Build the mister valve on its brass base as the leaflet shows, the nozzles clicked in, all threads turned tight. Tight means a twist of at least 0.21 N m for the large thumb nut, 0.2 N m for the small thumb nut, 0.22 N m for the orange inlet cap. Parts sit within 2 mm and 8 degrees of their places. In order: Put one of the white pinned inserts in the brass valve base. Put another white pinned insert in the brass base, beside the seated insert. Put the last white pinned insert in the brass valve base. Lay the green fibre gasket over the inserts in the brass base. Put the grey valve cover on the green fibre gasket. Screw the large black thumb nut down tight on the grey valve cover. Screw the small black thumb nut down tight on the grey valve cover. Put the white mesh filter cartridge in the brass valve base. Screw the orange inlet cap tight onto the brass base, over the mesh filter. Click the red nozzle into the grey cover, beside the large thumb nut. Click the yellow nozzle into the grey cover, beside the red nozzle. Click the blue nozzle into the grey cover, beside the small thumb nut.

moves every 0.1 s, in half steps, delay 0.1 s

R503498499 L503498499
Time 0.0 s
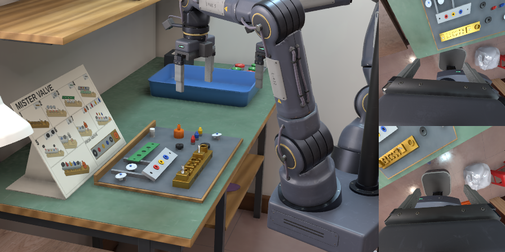C522 R562647706500600500564500577110e639571701 L504632648500600500564500577110e547571582

B501502505
B504508518
B507516535
B509524551
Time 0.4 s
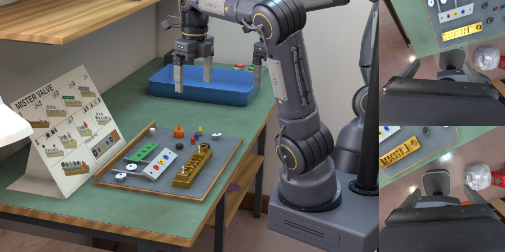C522 R559647704500600500562500579110e636571701 L502632644500600500561500579110e546571581

B511530563
L500500496 B513533570
B513533570
R503500499 B512531566
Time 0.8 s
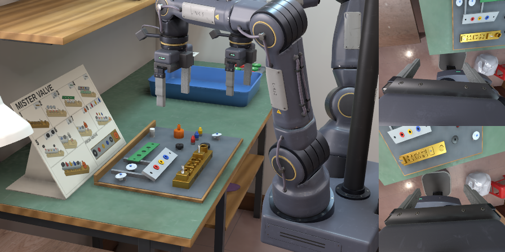C522 R531647683500600500545500590110e606571696 L488632613500600500544500590110e544571559

B510527558
B507519542
B504511526
hold
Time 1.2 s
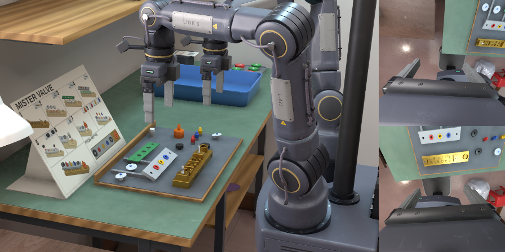C522 R517647667500600500533500594110e591571691 L483632593500600500533500595110e546571547

hold
hold
hold
hold
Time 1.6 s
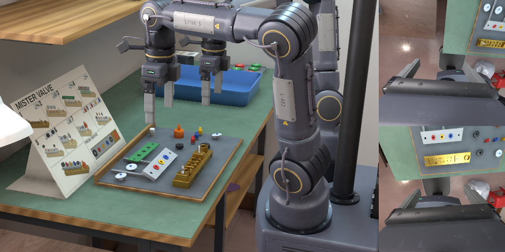C522 R517647667500600500532500595110e590571690 L483632592500600500532500595110e546571546

R504500517500500500460 L502498484
R508504538500502500460 L505498463
R511514567498506499460 L507498431
R513526590496510498460 L509500406
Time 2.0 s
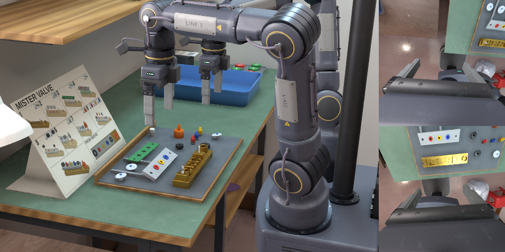C522 R517648674500600499534500594092e592571691 L483632585500600500532500595110e550572543

R515542606497514497460 L509500385
R517554611496518494466 L509498380
R518564614496522494500 L509498389
R515566610496524494500 L507498410
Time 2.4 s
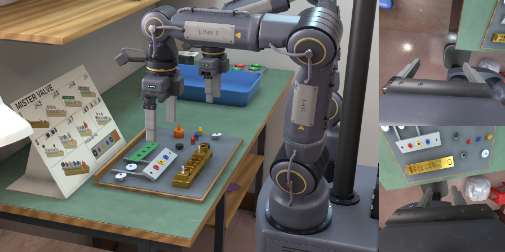C522 R520659697504600496545502589043e590572693 L485632562500600501532499595110e560572538

R515572610496524494500 L506500433
R516574608494526493500 L504500458
R517578606494526493500 L504498480
R515578604497524492500
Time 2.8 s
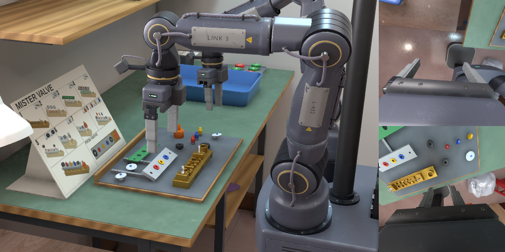C522 R522672716507599491559503581043e583575697 L486632552500600500532500595110e563573537

R514582601497524492500
R514580597497524492500
R513570583498520495500
R512558570500514496500
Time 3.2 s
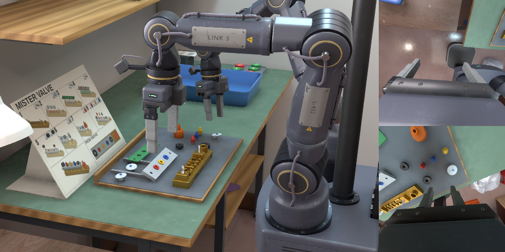C522 R524688736511598487571501570043e570583707 L486632552500600500532500595110e563573537

R508538549499508497500
R504524532 L501500498
R502510516
hold
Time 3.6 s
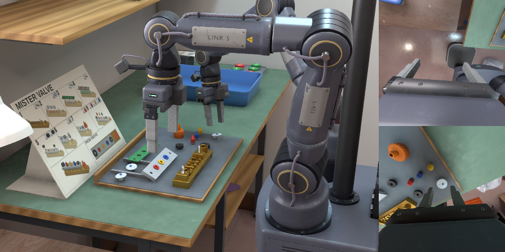C522 R525696746513598485575501566043e564590714 L486632552500600500532500595110e563573537

hold
hold
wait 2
R503498497 L505498498
hold
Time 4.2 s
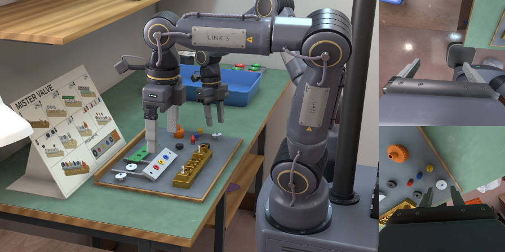C522 R525696746512598485575501566043e564590714 L486632552500600500532500595110e563573537

hold
hold
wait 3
R502504496502496501500
R502514494502490501500
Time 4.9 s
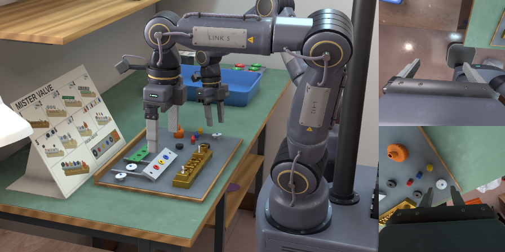C522 R525697746512598486574500567043e564590714 L487632552500600500532500595110e564573537

R503526493502488501500
R505538493502492501500
R507540494502496501500
R507538494
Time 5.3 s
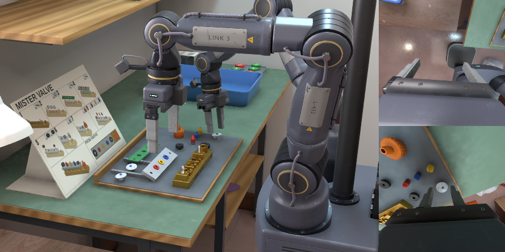C522 R525702745513598488570500571043e563592714 L487632552500600500532500595110e564573537

R506522496
R503508497
hold
R501498498500500500483
hold
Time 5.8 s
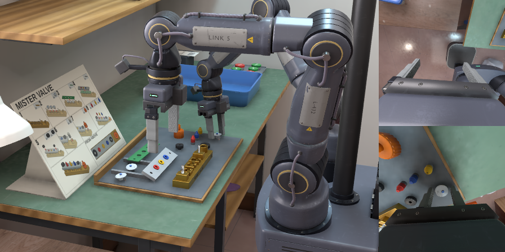C522 R526707744513598488570500571043e561593716 L487632552500600500532500595110e564573537

hold
hold
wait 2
R502498501500500500493
R502498501500500500504
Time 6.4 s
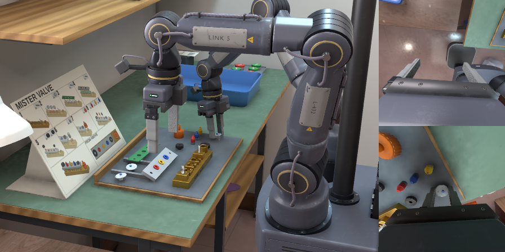C522 R526707744513598488570500572032e561593716 L487632552500600500532500595110e564573537

hold
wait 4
R499484497
R497464492500502500500
R489442469504514500500
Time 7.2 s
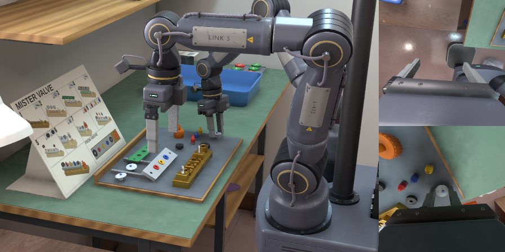C522 R526705744513598488570500571032e561593715 L487632552500600500532500595110e564573537

R481430442506526500500
R471436412509538499500
R465450392509546499500
R460464377511552500500
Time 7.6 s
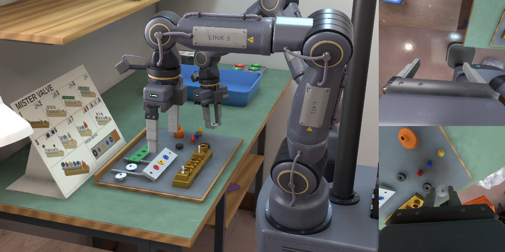C522 R521692731511599490583497556032e565585707 L487632552500600500532500595110e564573537

R460476377510554502500
R459484375509556504500
R458490377509554504500
R458496377507554503500
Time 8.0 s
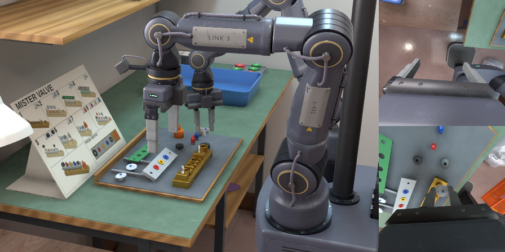C522 R513688706506600495598495521032e566578695 L487632552500600500532500595110e563573537

R459502375507552505500
R458510377507550505500
R461516384505546504500
R466522399503538503500
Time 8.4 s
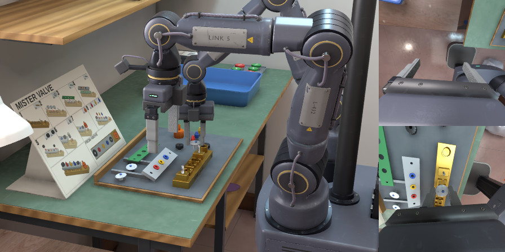C522 R505689680502600499599497486032e561576682 L487632552500600500532500595110e563573537

R474526418503528503500
R484522446501516503500
R491518468499508502500
R497510486
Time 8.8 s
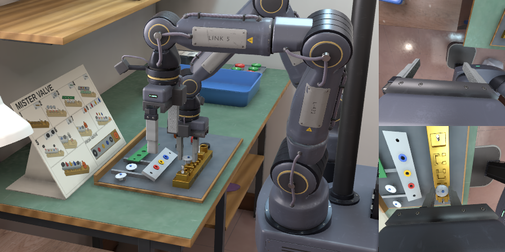C522 R500694665501600500595500469032e554578670 L487632552500600500532500595110e563573537

R500504496
hold
hold
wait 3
R503500503
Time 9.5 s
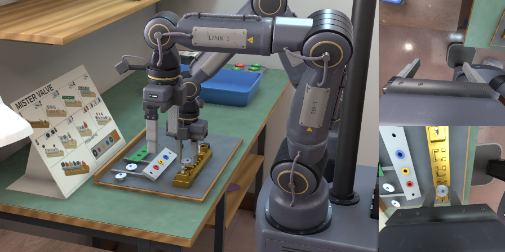C522 R500695664500600500595500468032e552578669 L487632552500600500532500595110e564573537

hold
hold
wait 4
R503506499501504503500
R503512499501506503500
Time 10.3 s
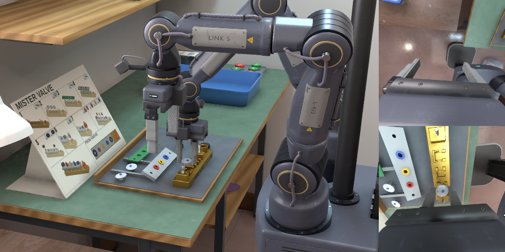C522 R500695664500600500595500468032e552578669 L487632552500600500532500595110e564573537

R503514499499504502500
R503510499
R503508499
R504508500
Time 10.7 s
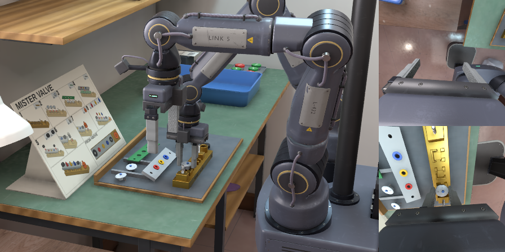C522 R500698664499600500594501466032e551579668 L487632552500600500532500595110e564573537

R504510500
R502508501
hold
R502500501
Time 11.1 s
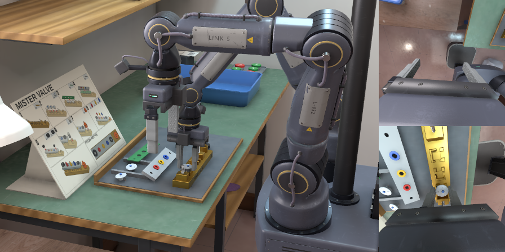C522 R500700664499600500594501466032e550580668 L487632552500600500532500595110e564573537

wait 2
R502502501
R502504501500500500510
R502504501
hold
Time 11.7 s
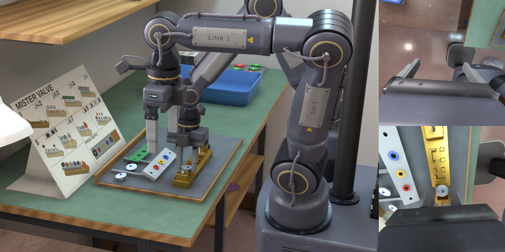C522 R500700664499600500594501466032e549580668 L487632552500600500532500595110e564573537

hold
hold
hold
hold
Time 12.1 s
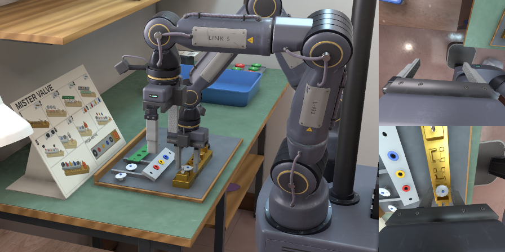C522 R500701664499600500594501466042e549580668 L487632552500600500532500595110e564573537

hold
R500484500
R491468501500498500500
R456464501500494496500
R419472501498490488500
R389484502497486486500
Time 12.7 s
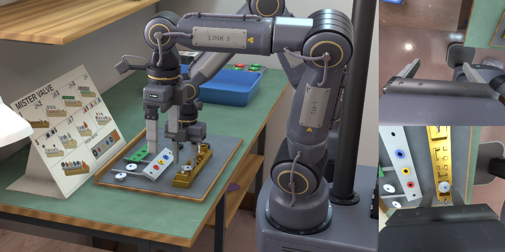C522 R497696664500600500595500467042e550580668 L487632552500600500532500595110e564573537

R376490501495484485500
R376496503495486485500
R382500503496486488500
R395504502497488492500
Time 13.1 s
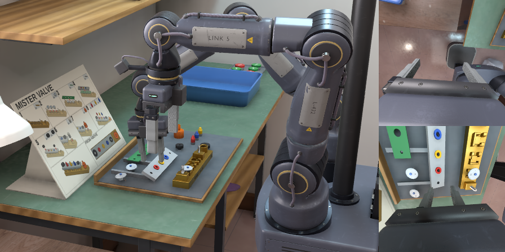C522 R472693663512599498597488477042e532594667 L486632552500600500532500595110e564573537

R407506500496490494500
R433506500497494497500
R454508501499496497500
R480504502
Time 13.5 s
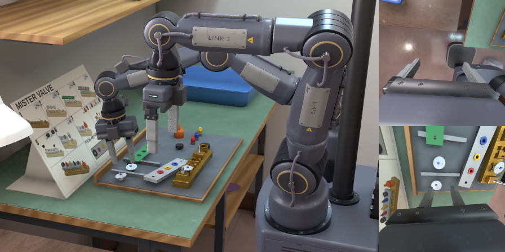C522 R454695663518598497597481484042e518615666 L486632552500600500532500595110e564573537

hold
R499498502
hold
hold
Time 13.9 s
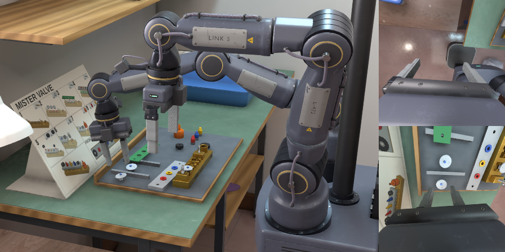C522 R451696663519598497597481485042e516620665 L487632552500600500532500595110e564573537

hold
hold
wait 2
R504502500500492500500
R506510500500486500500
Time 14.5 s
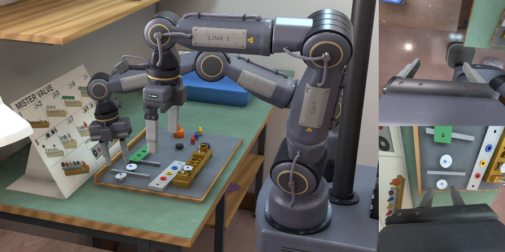C522 R451696663519598497597481485042e516620665 L487632552500600500532500595110e564573537

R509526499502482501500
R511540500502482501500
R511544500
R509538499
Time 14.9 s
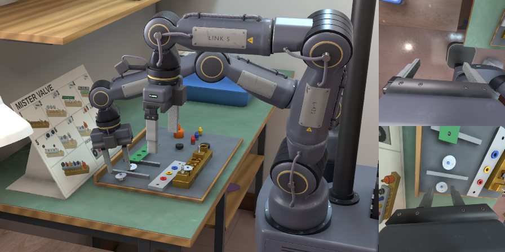C522 R452702663519598500598481497042e516620665 L487632552500600500532500595110e564573537

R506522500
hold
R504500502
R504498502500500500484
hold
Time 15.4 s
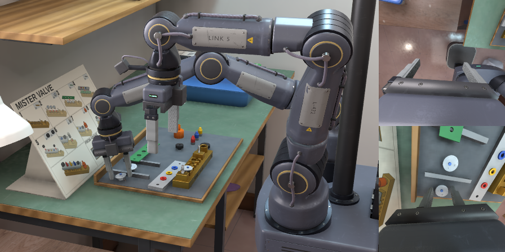C522 R453706663519598500598481497042e515621665 L487632552500600500532500595110e564573537

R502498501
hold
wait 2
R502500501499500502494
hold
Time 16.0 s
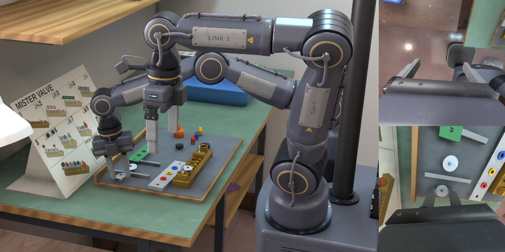C522 R453706663519598501598481497032e515622664 L487632552500600500532500595110e564573537

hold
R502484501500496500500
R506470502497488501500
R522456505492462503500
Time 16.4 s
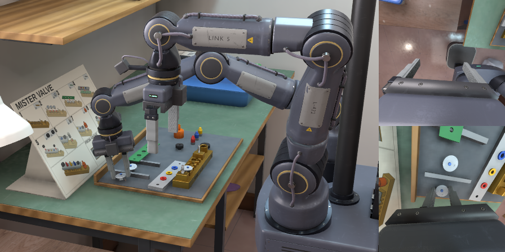C522 R453706663519598501598482498032e516621665 L487632552500600500532500595110e564573537

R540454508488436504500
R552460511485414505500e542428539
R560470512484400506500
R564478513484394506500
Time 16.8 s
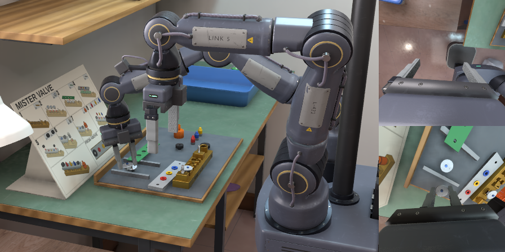C522 R459697664516599500592485537032e522609669 L487632552500600500532500595110e564573537

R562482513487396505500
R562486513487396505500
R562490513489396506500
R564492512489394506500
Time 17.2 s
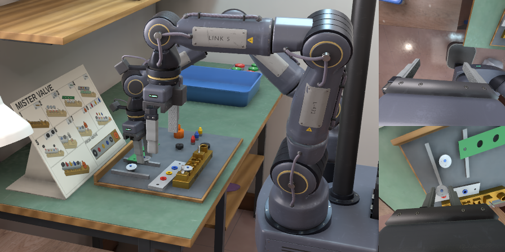C522 R471694667511599500542495591032e532597679 L487632552500600500532500595110e564573537

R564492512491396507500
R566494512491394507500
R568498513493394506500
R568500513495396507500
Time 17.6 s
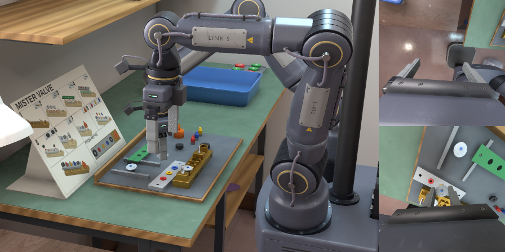C522 R484693669506600500470502595032e542590689 L487632552500600500532500595110e564573537

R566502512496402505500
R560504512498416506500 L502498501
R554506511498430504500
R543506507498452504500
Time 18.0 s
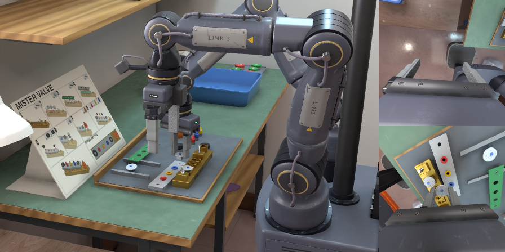C522 R497693672502600500417502555032e552586697 L487632552500600500532500595110e564573537

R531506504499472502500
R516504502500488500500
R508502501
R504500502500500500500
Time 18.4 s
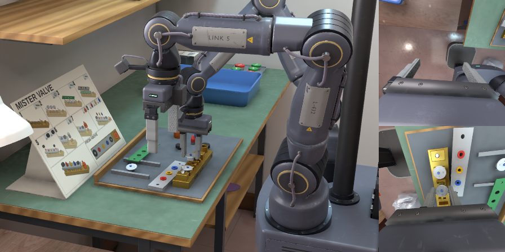C522 R503695674501600500406501533032e556585700 L487632552500600500532500595110e563573537

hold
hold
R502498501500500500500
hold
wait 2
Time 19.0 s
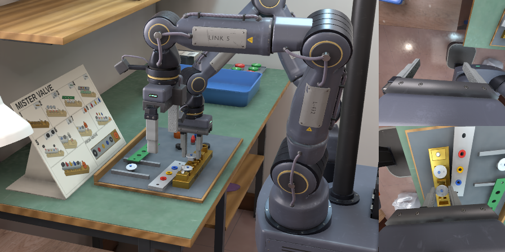C522 R504695674501600500405501533032e557585700 L487632552500600500532500595110e563573537

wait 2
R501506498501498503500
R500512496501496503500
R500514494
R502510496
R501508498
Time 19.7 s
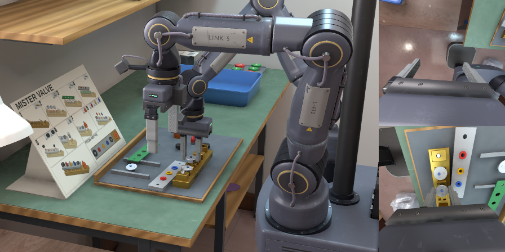C522 R503697673500600500405500531032e555585699 L486632552500600500532500595110e563573537

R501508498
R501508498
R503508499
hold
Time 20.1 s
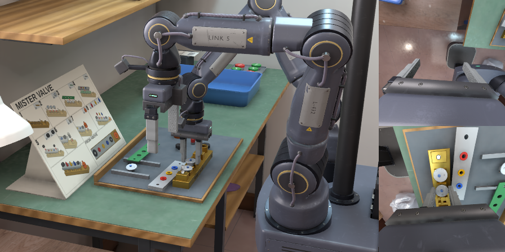C522 R503699673500600500405500531032e554586699 L486632552500600500532500595110e563573537

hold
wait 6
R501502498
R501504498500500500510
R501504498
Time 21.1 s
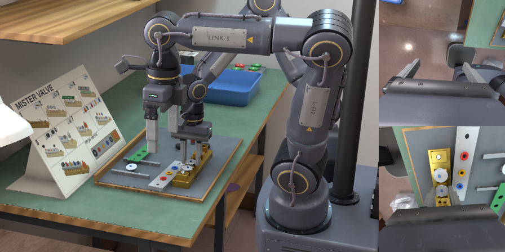C522 R503699673500600500405500531032e553587699 L487632552500600500532500595110e563573537

hold
hold
hold
hold
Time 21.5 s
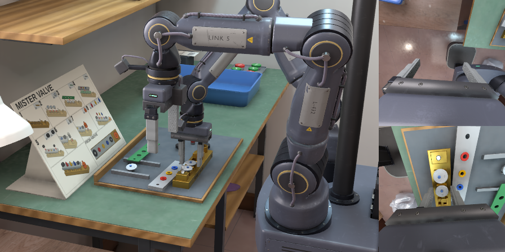C522 R503700672500600500405500531042e553587699 L486632552500600500532500595110e563573537

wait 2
R499484502
R493470501
R463468506505500498500
R429474510510500496500
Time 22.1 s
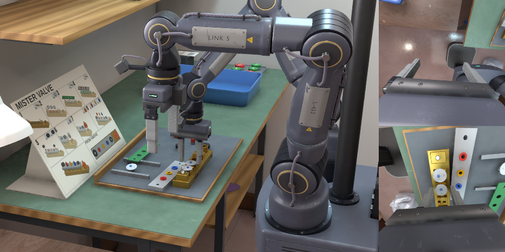C522 R502697673500600500405500531042e554586699 L486632552500600500532500595110e563573537

R398482512513500495500
R384488513515502495500
R382496514515502495500
R386502513514500497500
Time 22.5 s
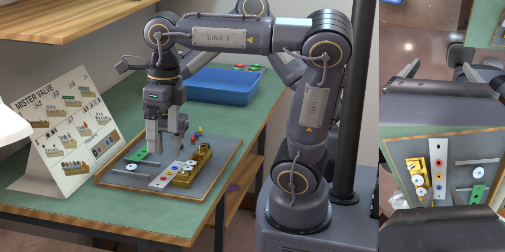C522 R481693675504599510405501532042e538595693 L486632552500600500532500595110e563573537

R400506512512500498500
R420508510509500499500
R447510508506500500500
R468508504504500500500
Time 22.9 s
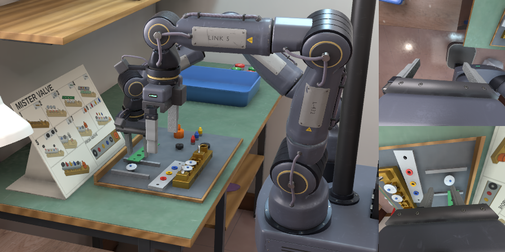C522 R463694676506598516405500532042e528604687 L486632552500600500532500595110e564573537

R484504502
hold
hold
hold
